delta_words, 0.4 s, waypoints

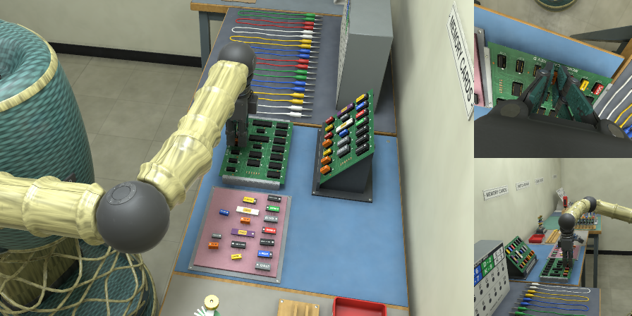R 1 863 971, 0 100 0, 17 0 99, 9. Camera 911, 0 69 72, 100 0 0

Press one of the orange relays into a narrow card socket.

R right 0 open 15
